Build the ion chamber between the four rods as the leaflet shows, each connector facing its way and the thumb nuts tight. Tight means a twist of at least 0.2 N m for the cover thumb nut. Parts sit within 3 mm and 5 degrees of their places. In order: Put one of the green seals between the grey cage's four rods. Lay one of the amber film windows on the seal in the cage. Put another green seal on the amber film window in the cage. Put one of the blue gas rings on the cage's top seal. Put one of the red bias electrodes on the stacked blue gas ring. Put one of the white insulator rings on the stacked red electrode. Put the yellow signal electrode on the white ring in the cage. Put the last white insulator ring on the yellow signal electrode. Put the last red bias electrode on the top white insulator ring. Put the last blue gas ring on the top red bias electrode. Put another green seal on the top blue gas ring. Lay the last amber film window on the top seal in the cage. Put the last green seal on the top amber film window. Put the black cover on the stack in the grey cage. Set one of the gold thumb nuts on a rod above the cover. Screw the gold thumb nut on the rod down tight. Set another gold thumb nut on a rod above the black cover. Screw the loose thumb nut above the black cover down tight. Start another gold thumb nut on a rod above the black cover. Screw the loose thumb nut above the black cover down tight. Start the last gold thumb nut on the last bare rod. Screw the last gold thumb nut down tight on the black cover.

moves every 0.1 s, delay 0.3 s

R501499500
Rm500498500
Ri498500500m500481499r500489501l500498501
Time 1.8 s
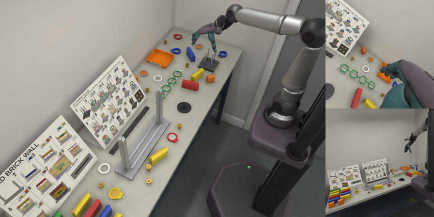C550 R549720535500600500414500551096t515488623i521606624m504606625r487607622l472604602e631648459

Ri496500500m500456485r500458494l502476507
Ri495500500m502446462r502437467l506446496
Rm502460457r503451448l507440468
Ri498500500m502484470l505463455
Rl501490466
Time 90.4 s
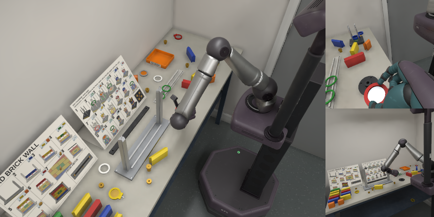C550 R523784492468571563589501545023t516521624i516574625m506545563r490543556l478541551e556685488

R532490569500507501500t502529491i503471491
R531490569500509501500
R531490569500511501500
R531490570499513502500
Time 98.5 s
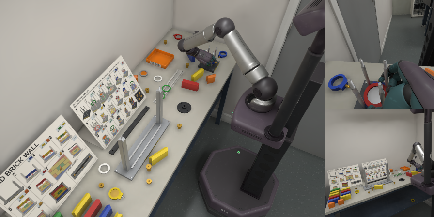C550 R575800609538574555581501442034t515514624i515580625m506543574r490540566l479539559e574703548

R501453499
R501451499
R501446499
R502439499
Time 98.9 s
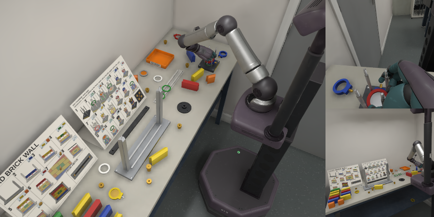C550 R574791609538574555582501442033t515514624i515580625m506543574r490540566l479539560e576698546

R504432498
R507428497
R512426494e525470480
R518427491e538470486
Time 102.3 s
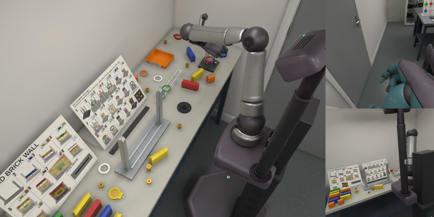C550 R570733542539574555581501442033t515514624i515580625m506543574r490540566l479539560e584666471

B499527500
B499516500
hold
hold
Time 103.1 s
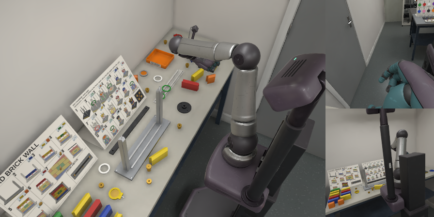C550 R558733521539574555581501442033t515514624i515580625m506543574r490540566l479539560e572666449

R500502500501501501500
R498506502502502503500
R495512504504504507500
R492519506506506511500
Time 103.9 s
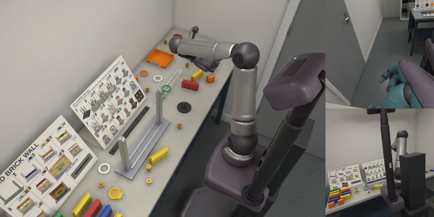C550 R557736522536574556579507439033t515514624i515580625m506543574r490540566l479539560e572667450

R469548511513527530500
R464551510513533532500e502515525
R459552510512539535500e503517527
R454553509511545537500e504519528
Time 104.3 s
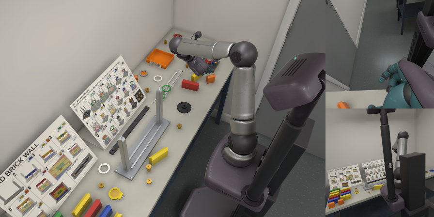C550 R550747526529575560564531430033t515514624i515580625m506543574r490540566l479539560e571670455

R450552509508551538500e504521528
R446549510505557538500e504522528
R442545512501562538500e504524529
R441540515498567538500e505526529
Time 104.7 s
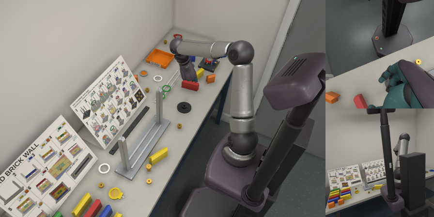C550 R538764529526576560519557420033t515514624i515580625m506543574r490540566l479539560e571675463

R440534518493570538500e506527528
R442528523489572538500e507528527
R445522528485573537500e508529526
R450517534482573536500e509530525
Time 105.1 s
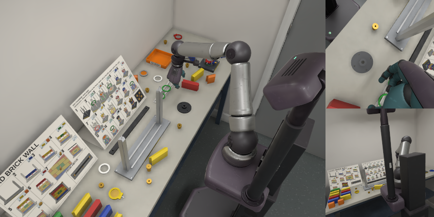C550 R521779533529584546448554434033t515514624i515580625m506543574r490540566l479539560e572682472

R456512540479571536500
R464509545477569535500
R473506549476566534500
R481505550476563533500
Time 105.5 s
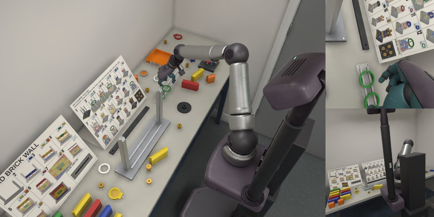C550 R503788540517598514402518491033t515514624i515580625m506543574r490540566l479539560e574691480

R489505550477559531500e509527517
R497505549478554529500e510526516
R503505546480548527500e510525514
R508505541482542525500
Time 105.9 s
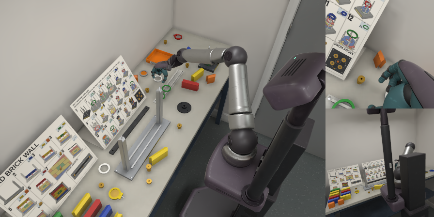C550 R491791553481598489419491558033t515514624i515580625m506543574r490540566l479539560e575699487

R510505535485536522500
R511505529488530518500
R510504523490523513500
R508503515493516509500
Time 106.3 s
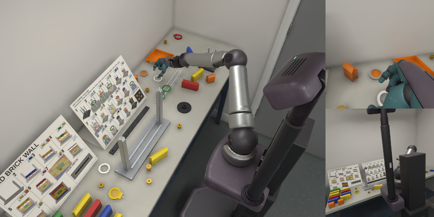C550 R490792568447584488465491593033t515514624i515580625m506543574r490540566l479539560e578707491

R505501509496510505500
hold
hold
R500499499
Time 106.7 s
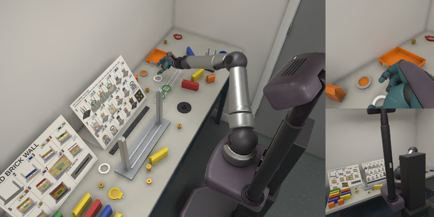C550 R492793576431572496493499600033t515514624i515580625m506543574r490540566l479539560e579711493

hold
hold
hold
hold
hold
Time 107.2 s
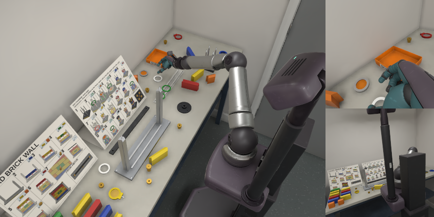C550 R493793578430571498498500600033t515514624i515580625m506543574r490540566l479539560e579711493

hold
R500506498
R500514498501500501500
R501520499
R501520499
R500514499
hold
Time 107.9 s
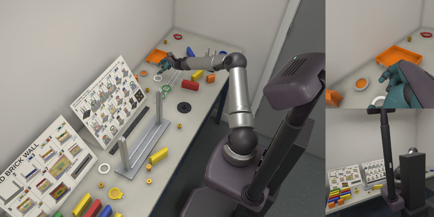C550 R493796577429571499498500600033t515514624i515580625m506543574r490540566l479539560e579713494

hold
hold
hold
hold
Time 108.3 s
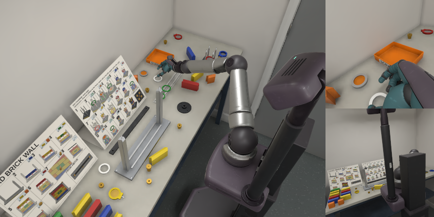C550 R493800578429570499498500600033t515514624i515580625m506543574r490540566l479539560e582718495

R501507498
R501515498
R501523498
R501526498
R501524499
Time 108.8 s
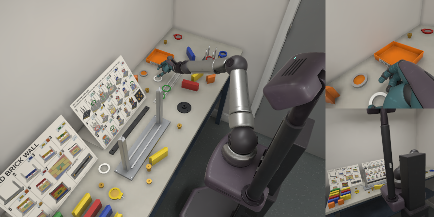C550 R493801577429570499498500600033t515514624i515580625m506543574r490540566l479539560e582719496

R501520499
R501513499
hold
hold
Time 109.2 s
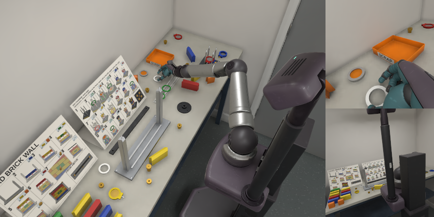C550 R493809577429570499498500600033t515514624i515580625m506543574r490540566l479539560e584725498

Rt500505500i500495500
hold
Ri500495500
Rt500506499i501493499r500500499
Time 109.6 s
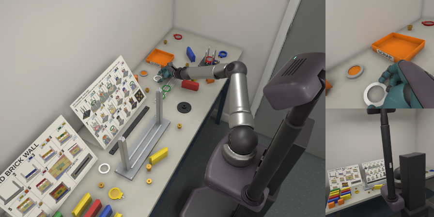C550 R493812577429570499498500600032t515514624i515579625m506543574r490540566l479539560e584729498

Rt500509499i501491499m500500498r500500498l500500498
Rt500510499i501490499m500500497r500500497
Rt500509499i501491499m500500497l501500497
Rt500510498i501490498m500500497r500500498l501501498
Rt500511498i501489498m500500497r500501498l500501498
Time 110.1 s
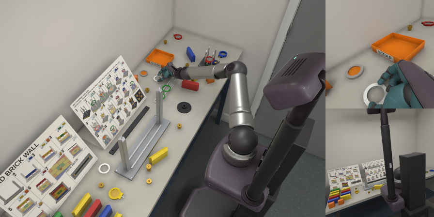C550 R493812577429570499498499600023t516520624i515573625m506543574r490540565l479539559e584729498

Rt500512497i501488497
Rt500514497i501487497m500500498r499501498l500500499
R499498498t500515497i501486497l500500499
R500488498t501516497i502484497r500501498
R501476499499501500500t501517496i502483496m500501499l500501499
R508460502499504500500t501517496i502484496m500501498r500501498l500501498
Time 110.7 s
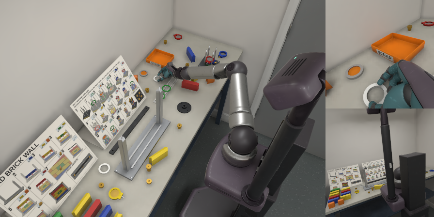C550 R493812577429570499498499600023t516520624i515573625m506543568r490541561l479540555e584729498

R518451505498507500500t500512497i501489497m500501498
R530448510497510500500t498492504i498507504m500499508r500498507l501498506
R527461509t499491504i498508504
Rt499495503i499505503
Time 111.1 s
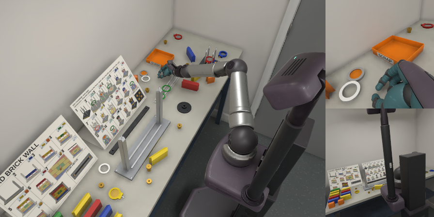C550 R493807577429570499499500600000t517536621i517557622m506544567r490542559l478541554e583723497

Rt500503501i500498501
R503496500500501500500t500505500i500496500
Rt500505500i500495500
Rt500505500i501495500
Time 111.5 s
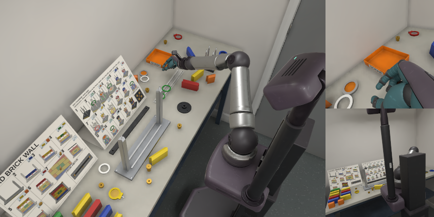C550 R501794580429570503507503600006t515532624i516561625m506543574r490540566l479539559e582710492

Ri501495500
R500495498t500490500i499508500
R499485497500502500500t500477500i499523500
R498472492500503500500t500477500i499524500
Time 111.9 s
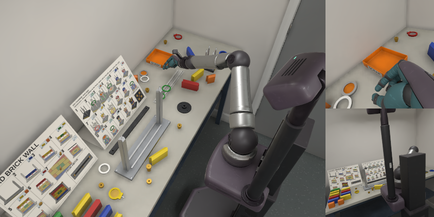C550 R502793581429570504508503600000t515538624i516556626m506543575r490540566l479539560e582709492

R494458483500506500500
R489452472500508500500
R482451459500510500500
R479455449500512500500
